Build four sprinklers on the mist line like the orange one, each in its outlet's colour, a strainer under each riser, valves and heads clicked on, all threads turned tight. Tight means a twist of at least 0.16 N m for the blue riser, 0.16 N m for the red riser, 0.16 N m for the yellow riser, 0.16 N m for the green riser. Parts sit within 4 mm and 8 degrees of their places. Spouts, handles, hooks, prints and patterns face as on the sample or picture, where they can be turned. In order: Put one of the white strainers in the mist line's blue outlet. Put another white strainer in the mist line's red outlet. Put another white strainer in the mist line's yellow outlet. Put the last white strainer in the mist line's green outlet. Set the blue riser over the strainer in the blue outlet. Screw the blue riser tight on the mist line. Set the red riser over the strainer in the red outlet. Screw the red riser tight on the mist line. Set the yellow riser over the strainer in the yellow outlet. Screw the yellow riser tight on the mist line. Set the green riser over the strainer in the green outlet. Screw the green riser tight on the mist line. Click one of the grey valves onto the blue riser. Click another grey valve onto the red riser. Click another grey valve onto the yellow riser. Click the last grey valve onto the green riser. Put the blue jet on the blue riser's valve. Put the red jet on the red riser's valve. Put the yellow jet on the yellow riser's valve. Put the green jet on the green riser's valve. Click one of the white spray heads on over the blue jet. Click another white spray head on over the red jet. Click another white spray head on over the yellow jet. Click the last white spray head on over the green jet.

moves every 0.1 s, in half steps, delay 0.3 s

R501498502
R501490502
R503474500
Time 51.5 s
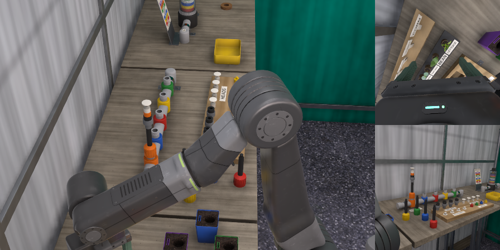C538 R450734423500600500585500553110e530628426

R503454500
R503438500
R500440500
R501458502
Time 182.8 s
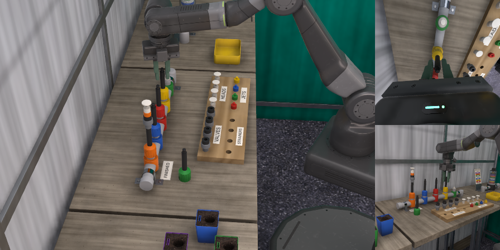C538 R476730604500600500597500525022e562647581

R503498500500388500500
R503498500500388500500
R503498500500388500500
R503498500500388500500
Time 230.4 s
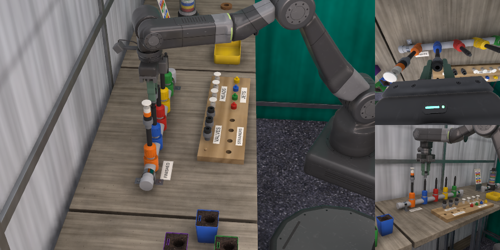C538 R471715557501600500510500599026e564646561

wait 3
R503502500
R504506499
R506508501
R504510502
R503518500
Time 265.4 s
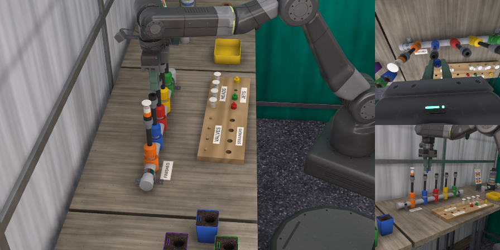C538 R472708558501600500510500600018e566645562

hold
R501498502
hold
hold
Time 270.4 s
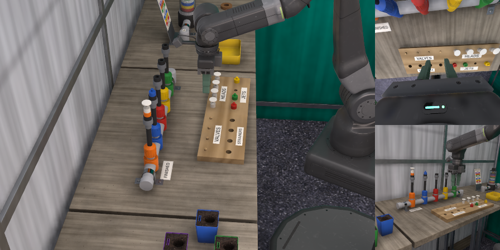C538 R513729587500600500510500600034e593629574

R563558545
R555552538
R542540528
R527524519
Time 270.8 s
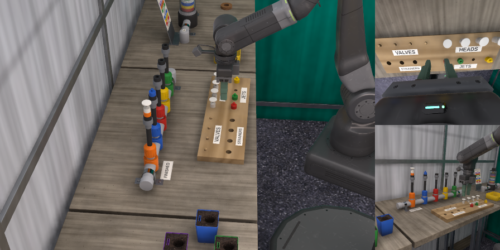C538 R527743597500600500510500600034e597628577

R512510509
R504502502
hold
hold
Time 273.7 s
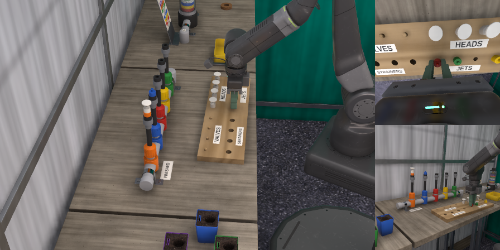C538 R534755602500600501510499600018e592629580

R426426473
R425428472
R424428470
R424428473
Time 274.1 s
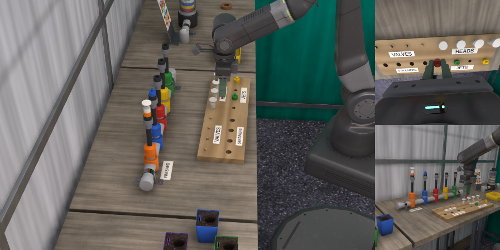C538 R522740598500600501510499600018e595628578

R424428473498500501500
R425428472
R425428472
R422434471
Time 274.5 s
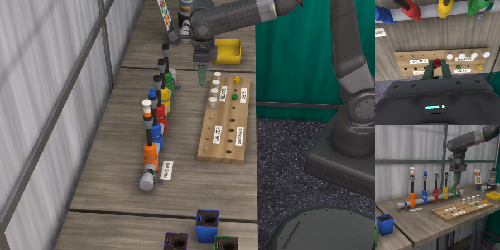C538 R505724592500600501510499600018e590630576

R418444469
R420466471
R428486475
R451502482
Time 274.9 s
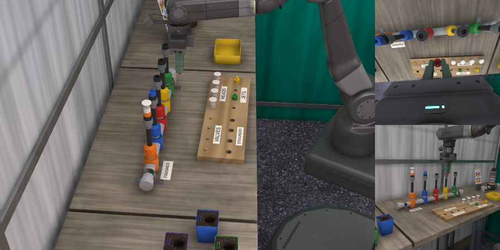C538 R488710586500600500510500600018e580634574

R471510489
R489506496
hold
R503498500
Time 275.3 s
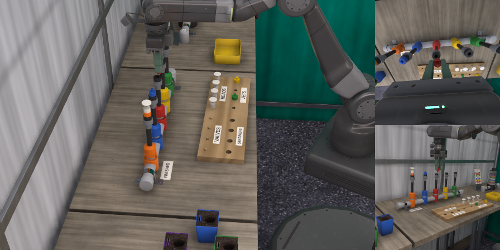C538 R474708581500600500510500600018e567642571

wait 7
R504498502
hold
hold
hold
R504500499
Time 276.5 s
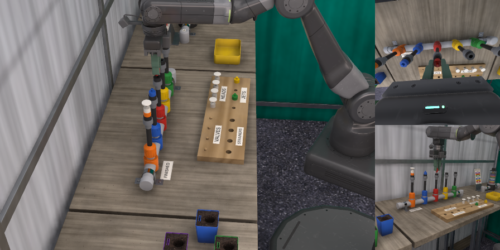C538 R473708581500600500510500600018e566644571

R504504499
R504510499
R504512502
R504514502
R503512500
R503508500
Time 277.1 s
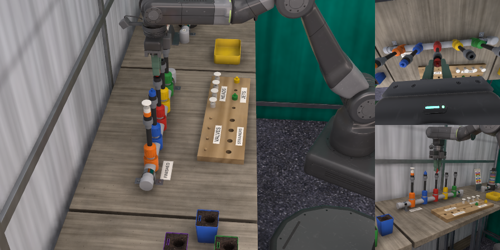C538 R474710581500600500510500600018e566643571

hold
hold
R503500500500500500516
hold
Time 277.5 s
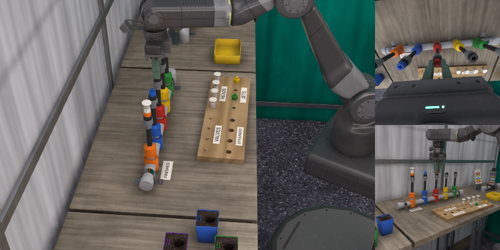C538 R474712581500600500510500600018e566644571

hold
hold
hold
hold
R504484502
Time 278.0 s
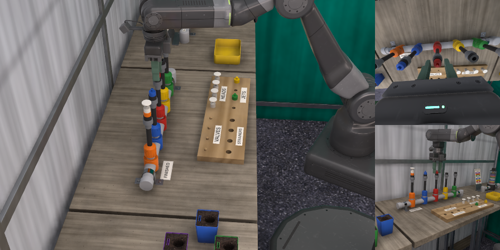C538 R474713581500600500510500600034e565644571

R504464502
R512440509
R524424522
R546442540
R565490558
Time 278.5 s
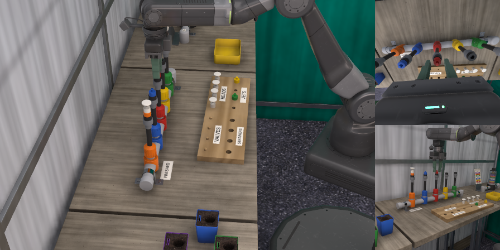C538 R474709581500600500510500600034e566643571

R575530568
R577548570
R574556567
R573560565
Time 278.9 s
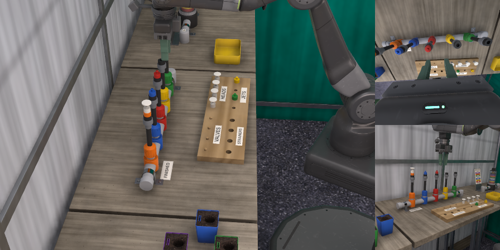C538 R483700589500600500510500600034e574638574

R572562563
R570562562
R570562562
R570562562
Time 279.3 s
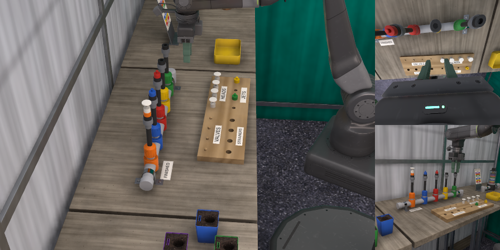C538 R498712603500600500510500600034e585632579

R570562562
R569564563
R569564563
R569564563
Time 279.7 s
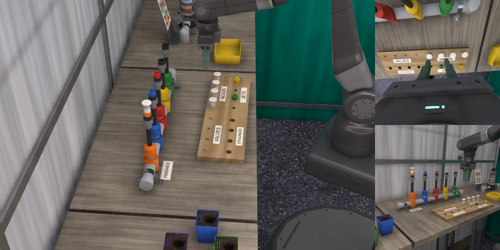C538 R513726617500600500510500600034e591630584

R569560560
R564558557
R553548545
R536532530
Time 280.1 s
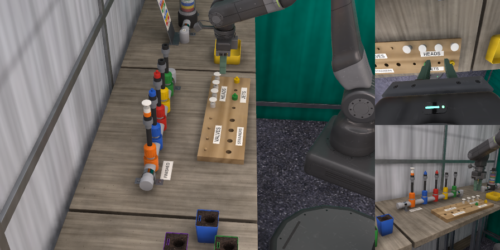C538 R528740631500600500510500600034e593630589

R521516517
hold
R503500500
hold
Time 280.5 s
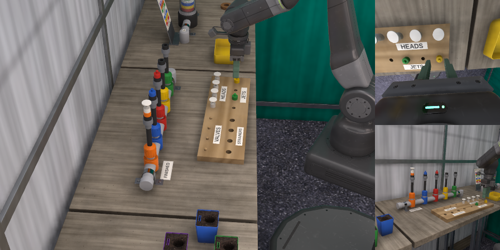C538 R539750641500600500510500600034e592631595

hold
hold
hold
R499498498
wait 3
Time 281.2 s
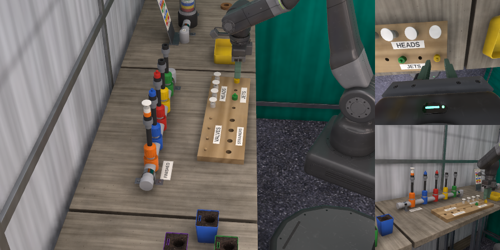C538 R540751641500600500510500600034e592631595

R502516499
R503530498
R502534499
R502528499
R502516499
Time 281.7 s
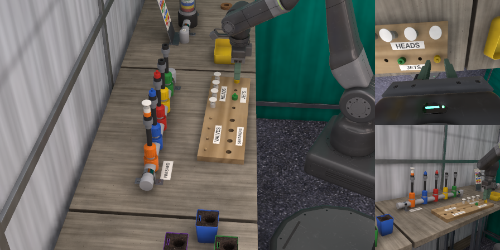C538 R540754641500600500510500600034e591632596

R502504499
hold
hold
R502498499500500500480
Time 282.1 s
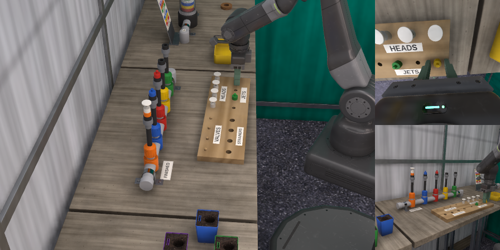C538 R540759641500600500510500600034e587634598

hold
hold
hold
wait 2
R502488499500500500493
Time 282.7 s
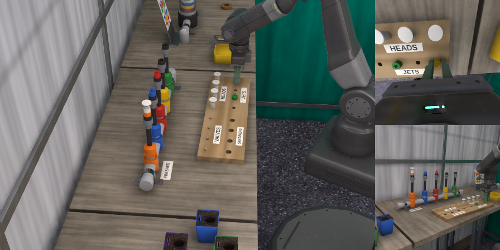C538 R540759641500600500510500600019e587634598

R502468499500500500504
R488450491
R464438477
R443432466
R434432460
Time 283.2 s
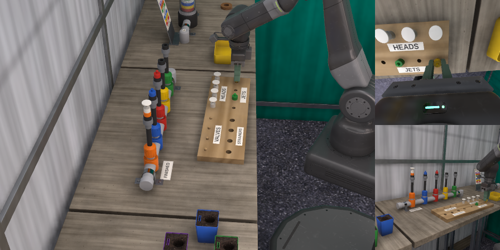C538 R539754641500600500510500600018e589633597

R430434458
R429434457
R430434458
R430436458
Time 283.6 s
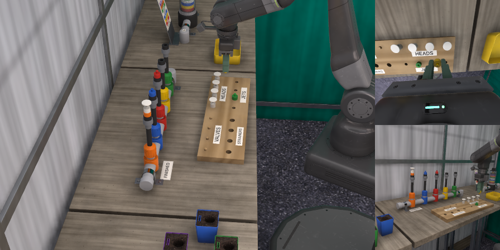C538 R527740634500600500510500600018e591631591

R430436458
R430436458
R430436458
R429438457
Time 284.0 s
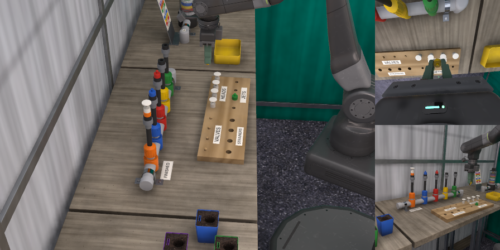C538 R511726625500600500510500600018e588631587

R427442455
R425450455
R426464456
R433486458
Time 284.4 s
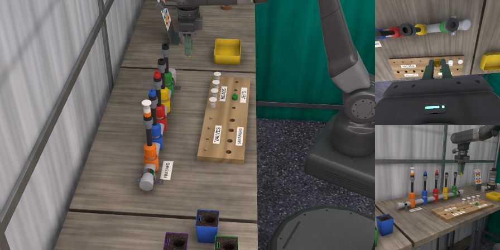C538 R495712616500600500510500600018e581634585

R447502467
R467510480
R484508489
hold
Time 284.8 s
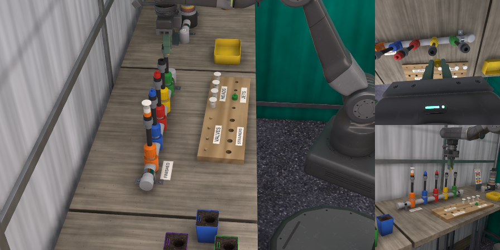C538 R479707606501600500510500600018e570641582

hold
R503498500
hold
hold
hold
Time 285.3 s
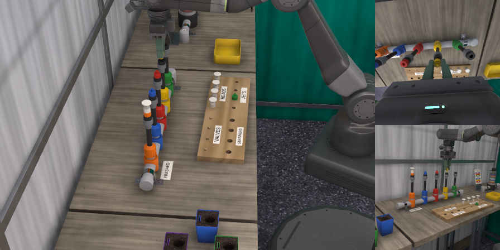C538 R476708604500600500510500600018e565644581

hold
hold
hold
hold
R504498502
R505498504
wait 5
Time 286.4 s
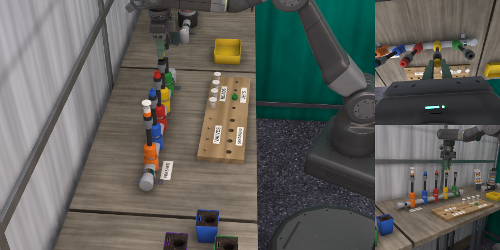C538 R476708605500600500510500600018e565644581

hold
R502502499
R502506499
R503508500
R503510500
R503514500
R503514500
R503508500
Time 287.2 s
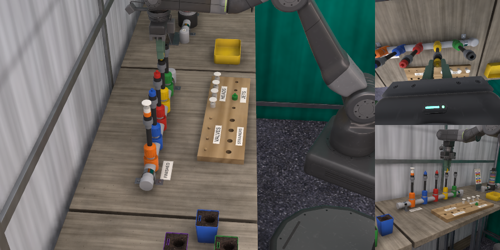C538 R476710604500600500510500600018e565644581

hold
hold
R503498500500500500516
hold
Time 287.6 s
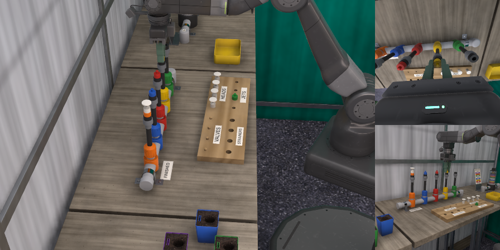C538 R476713604500600500510500600018e565644581

hold
hold
hold
hold
R503486500
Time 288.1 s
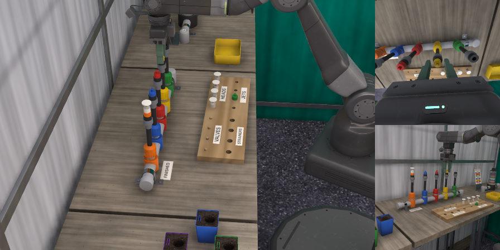C538 R476713604500600500510500600034e565644581

R503464500
R518442504
R543428510
R569450515
R588500516
R593546516
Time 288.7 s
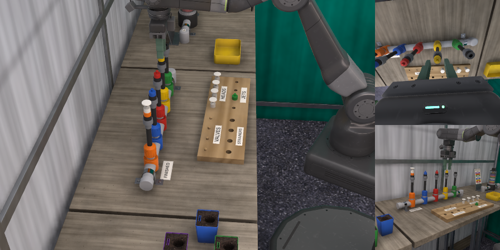C538 R477706604500600500510500600034e567643581

R589568517
R583578516
R579582515
R578582513
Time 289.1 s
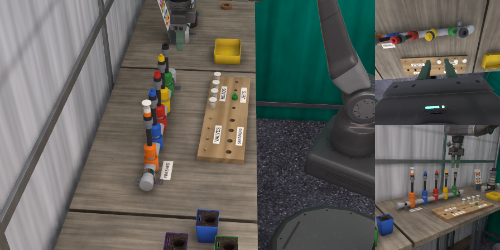C538 R494704608500600500510500600034e582634581

R577584514
R577584514
R577582514
R575580513
